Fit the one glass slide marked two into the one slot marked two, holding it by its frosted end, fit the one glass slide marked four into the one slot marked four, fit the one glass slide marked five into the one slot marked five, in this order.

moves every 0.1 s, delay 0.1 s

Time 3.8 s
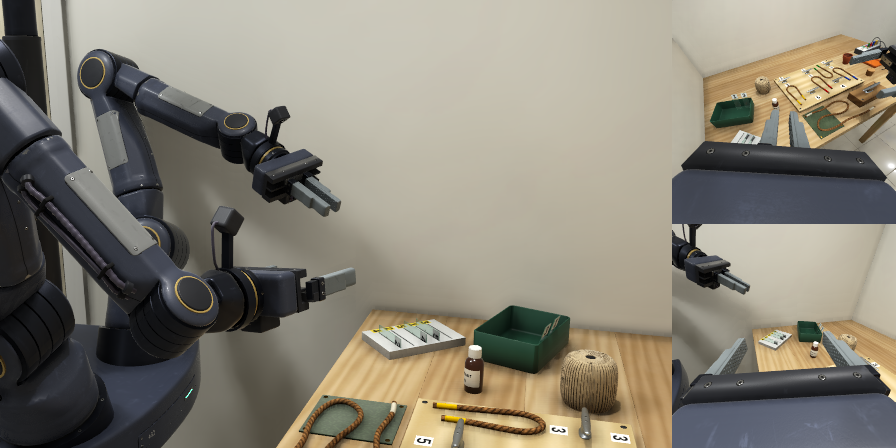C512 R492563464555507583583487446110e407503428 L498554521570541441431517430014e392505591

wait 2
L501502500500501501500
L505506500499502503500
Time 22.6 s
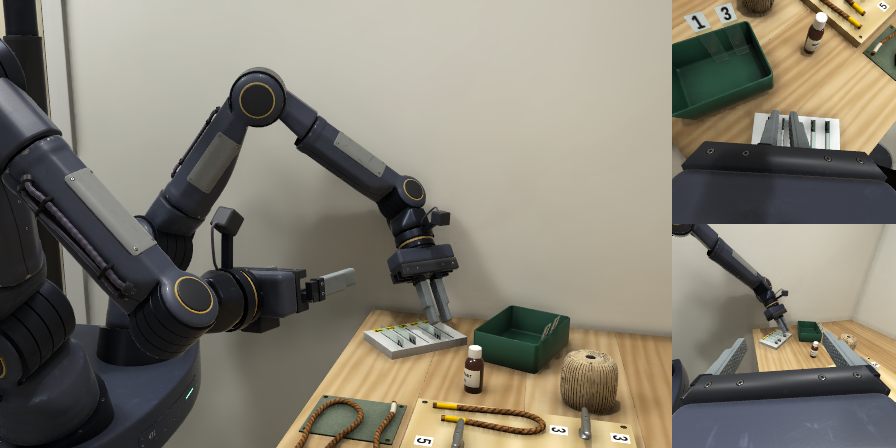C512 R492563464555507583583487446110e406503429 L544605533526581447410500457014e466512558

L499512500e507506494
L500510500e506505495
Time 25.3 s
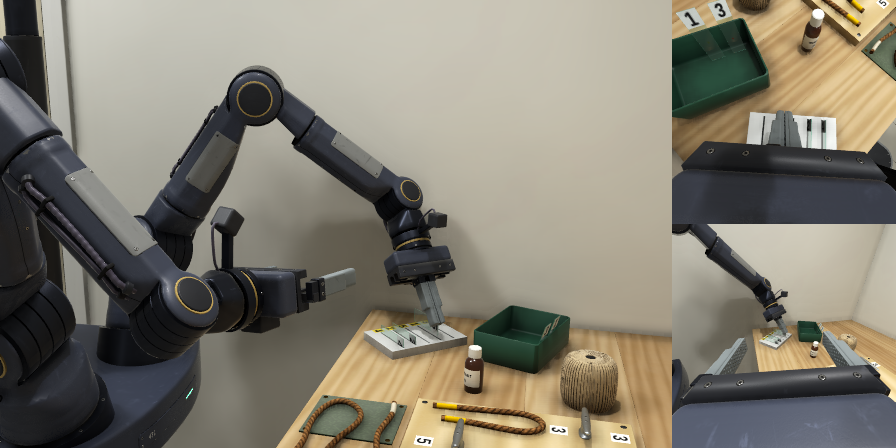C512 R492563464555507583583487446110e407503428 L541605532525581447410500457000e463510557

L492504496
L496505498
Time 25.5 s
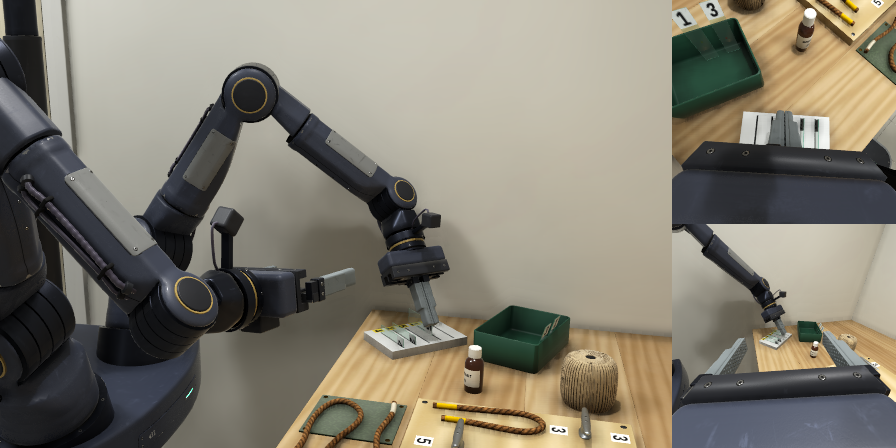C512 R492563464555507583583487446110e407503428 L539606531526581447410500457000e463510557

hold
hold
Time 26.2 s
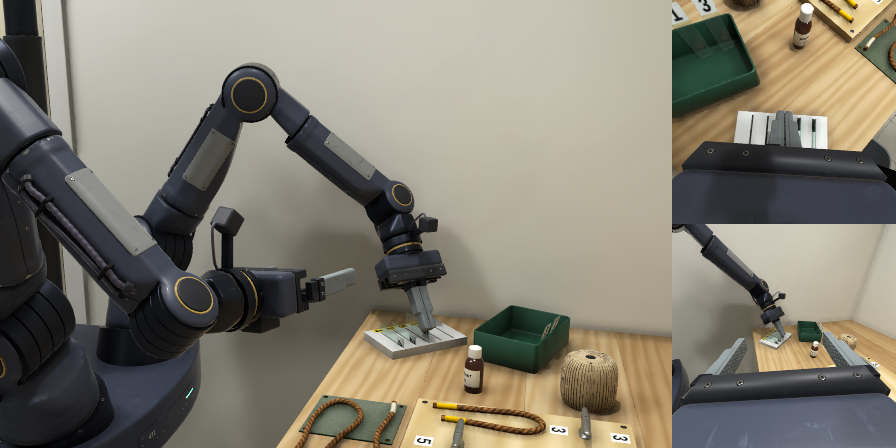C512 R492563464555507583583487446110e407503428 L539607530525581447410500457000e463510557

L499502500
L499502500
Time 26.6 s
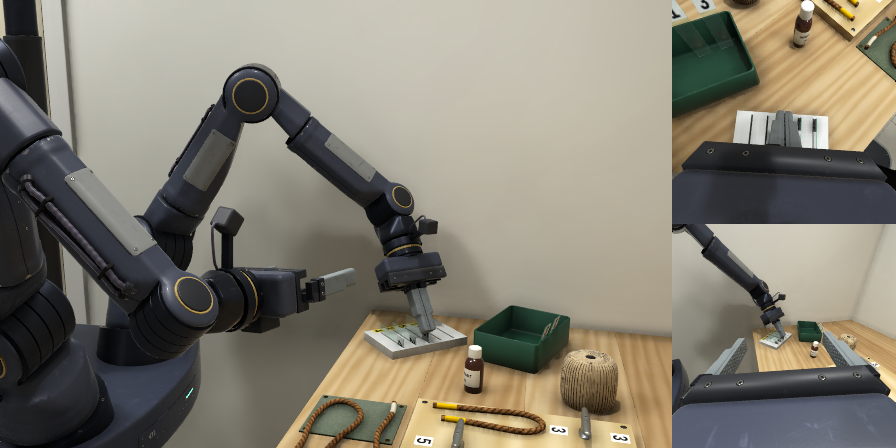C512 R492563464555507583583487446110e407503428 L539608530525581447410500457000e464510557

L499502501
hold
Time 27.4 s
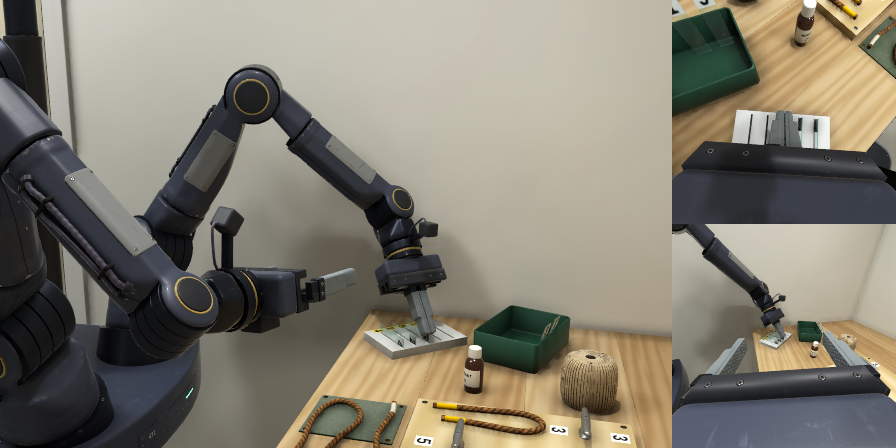C512 R492563464555507583583487446110e407503428 L539609530526581448410500456000e464510557

L499504501
L499503500
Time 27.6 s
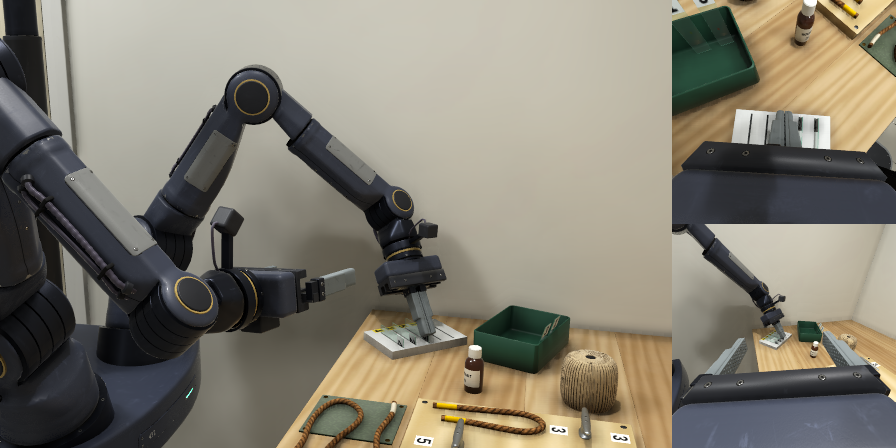C512 R492563464555507583583487446110e407503428 L539610530526581448410500456000e465511557

hold
L499500500
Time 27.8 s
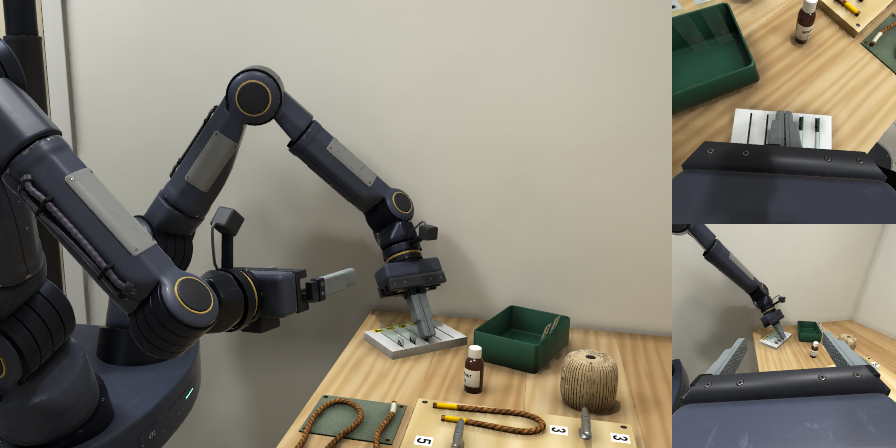C512 R492563464555507583583487446110e407503428 L539611530526581448410500456000e465511557

hold
hold
L499500500500500500514
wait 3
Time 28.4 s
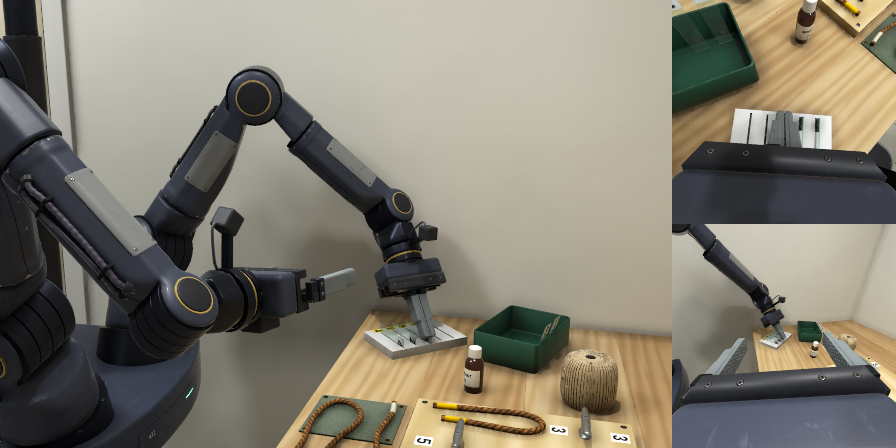C512 R492563464555507583583487446110e407503428 L539611530526581448410500456000e465511557

hold
hold
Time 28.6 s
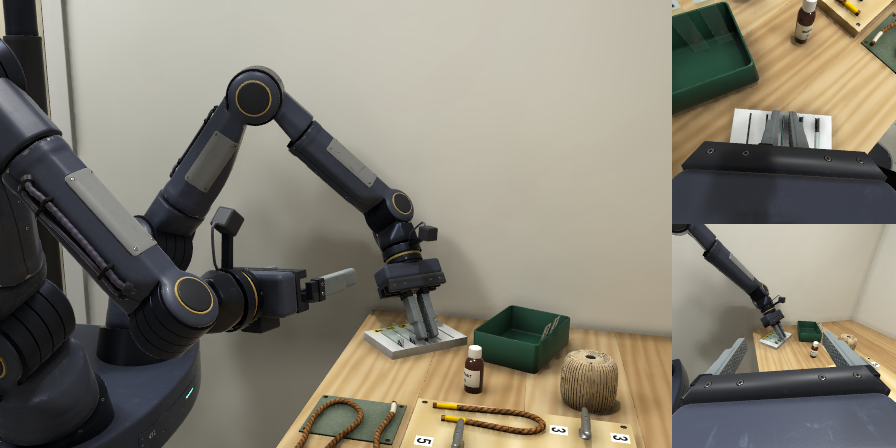C512 R492563464555507583583487446110e407503428 L539611530526581448410500456014e465511557

L499497501
L499492501
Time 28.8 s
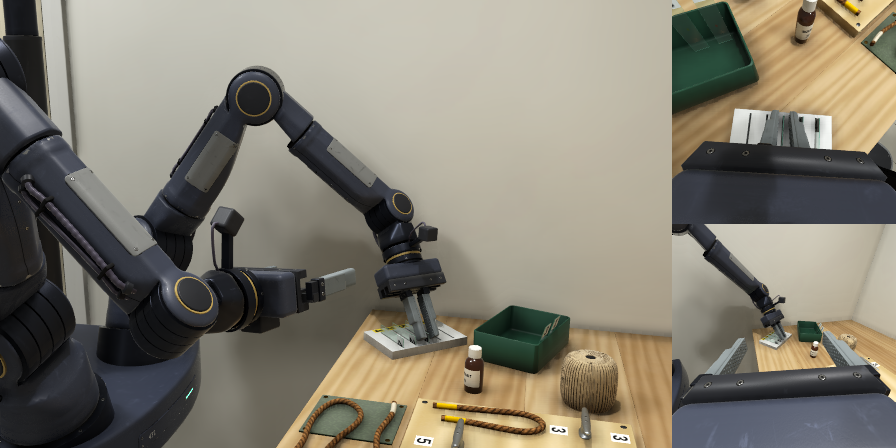C512 R492563464555507583583487446110e407503428 L539611530526581448410500456014e465511557

L499484500500500500540
L499477500500500500540
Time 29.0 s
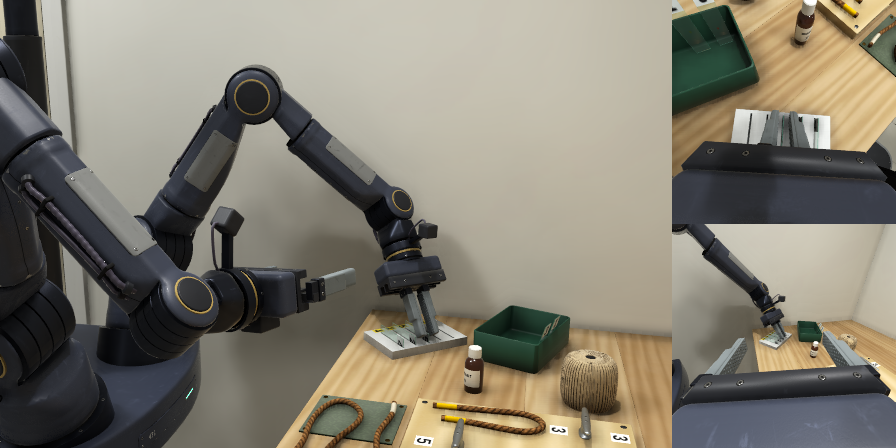C512 R492563464555507583583487446110e407503428 L538608530526581448410500456014e463510557

L499469500500500500540
L499463500499500500540
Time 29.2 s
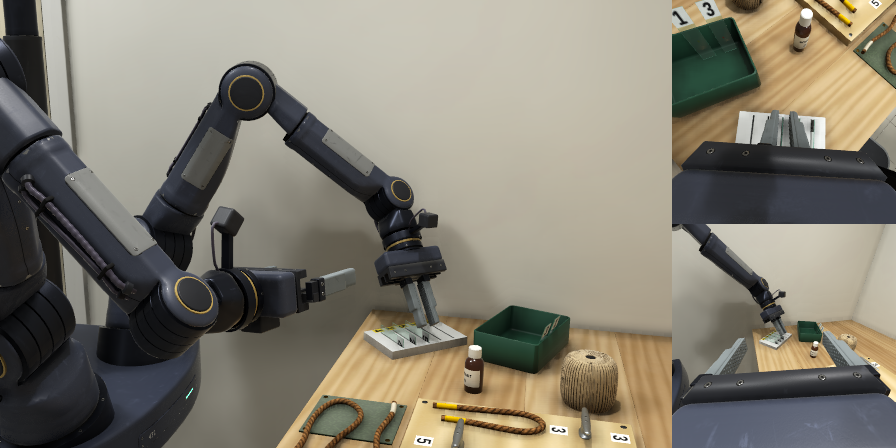C512 R492563464555507583583487446110e407503428 L538602530526581448410500456015e460508557

L499462500500500500540
L499468501500500500540
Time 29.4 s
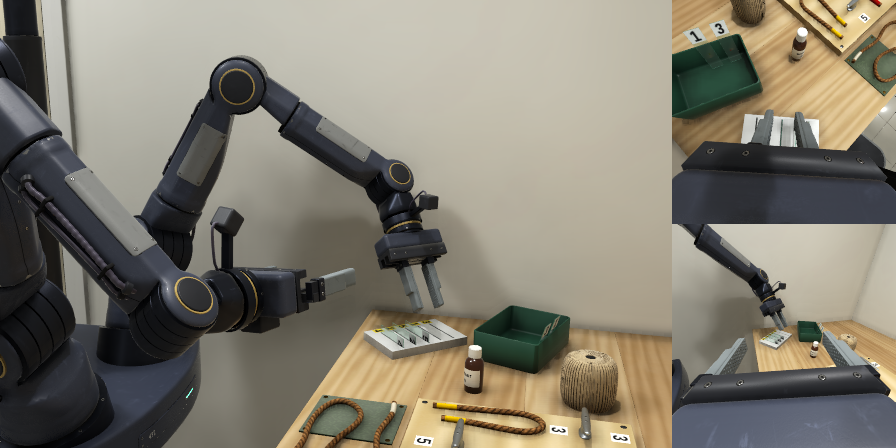C512 R492563464555507583583487446110e407503428 L538596530526581447410500456037e458507558

L500474500500500500540
L500483501500500500531
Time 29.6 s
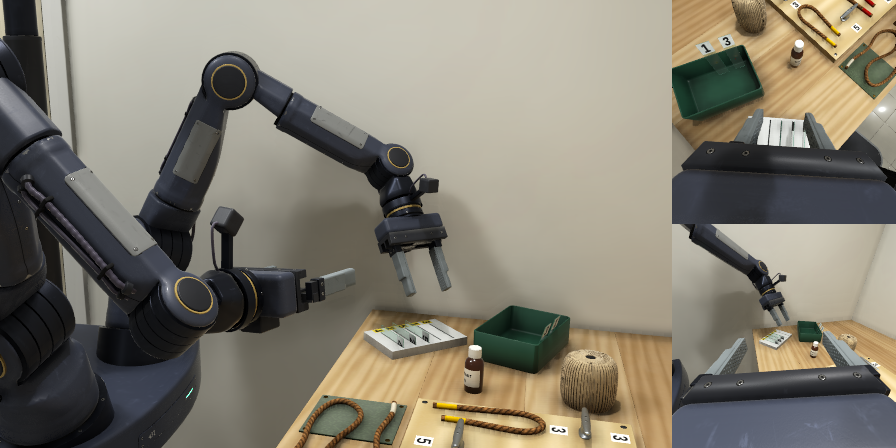C512 R492563464555507583583487446110e407503428 L538588530526581448410500456073e454504558

L499490500
Le499500497
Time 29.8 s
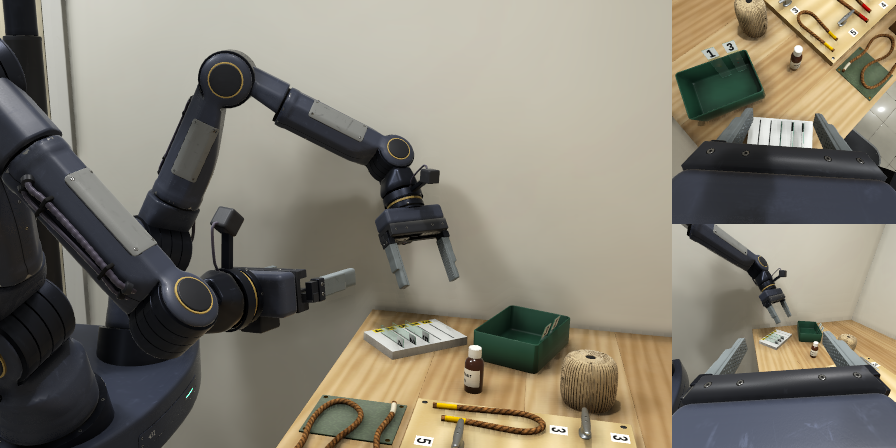C512 R492563464555507583583487446110e407503428 L539586530526581448410500456090e453504559

hold
hold
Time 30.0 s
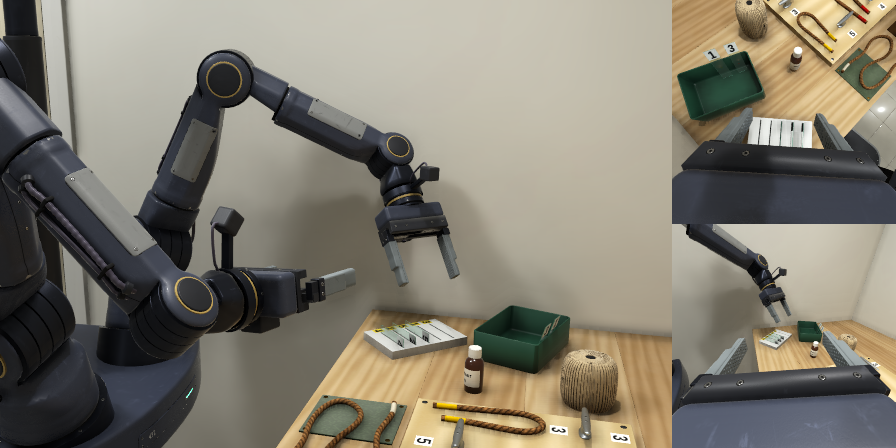C512 R492563464555507583583487446110e407503428 L539586530526581448410500456090e453504558

hold
hold
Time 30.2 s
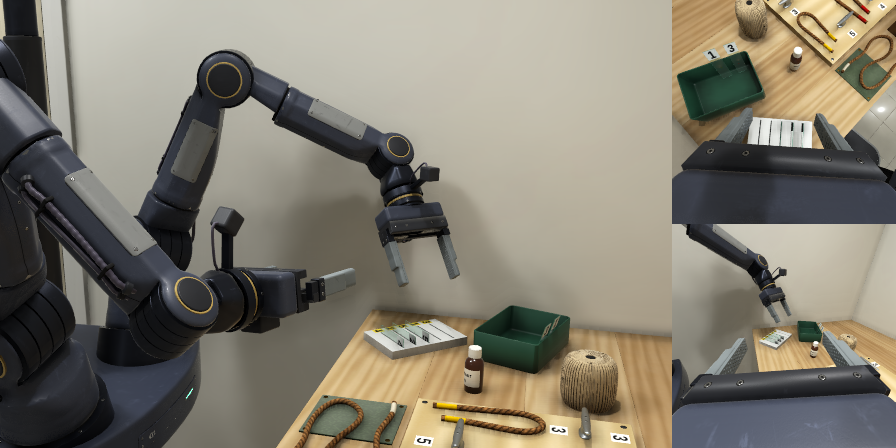C512 R492563464555507583583487446110e407503429 L539586530526581448410500456090e453504558

hold
hold
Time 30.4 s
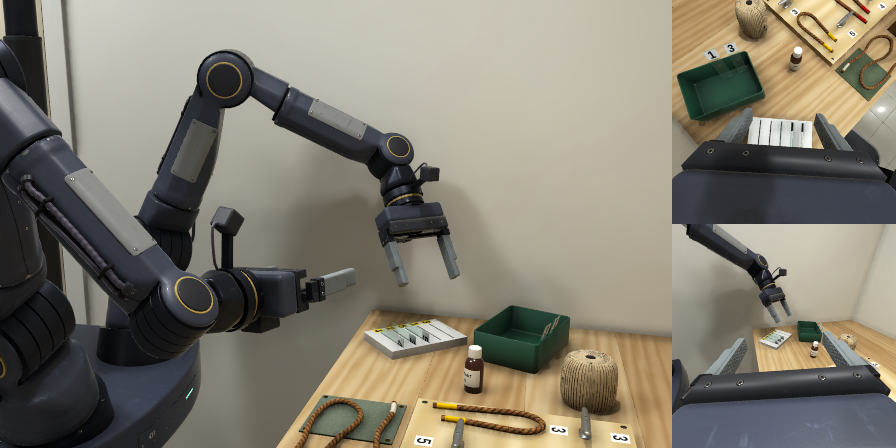C512 R492563464555507583583487446110e406503429 L539586530526581448410500456090e453504558

hold
hold
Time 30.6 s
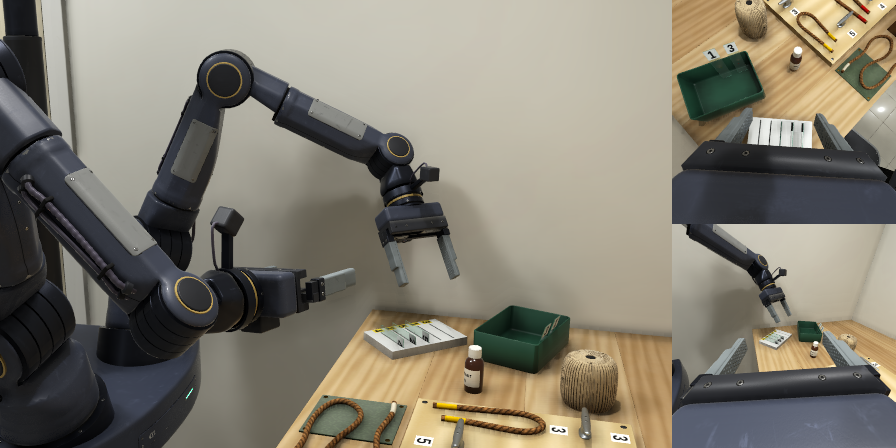C512 R492563464555507583583487446110e406503429 L538586530526581448410500456090e453504558

hold
hold
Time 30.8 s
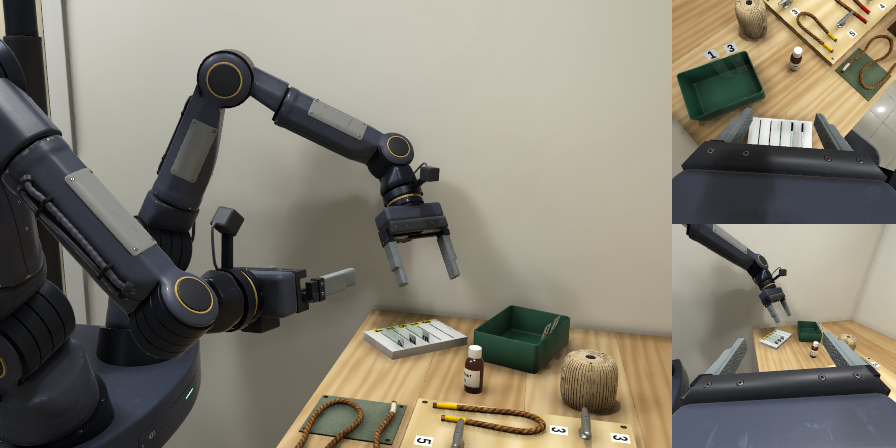C512 R492563464555507583583487446110e406503429 L538586530526581448410500456090e453504558

done
